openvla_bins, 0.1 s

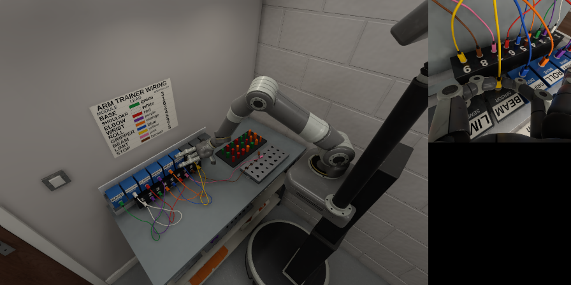R -133 111 1236, -65 53 55, -64 2 -77, 7, tips 0 -17 156, 30 126 156, 0 12 161, -30 126 155. Base. Camera 1084, -2 -74 -67

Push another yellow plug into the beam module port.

127 128 129 128 128 128 0 128 128 128 128 128 128 128 128 128 128 128 128 128 128 128
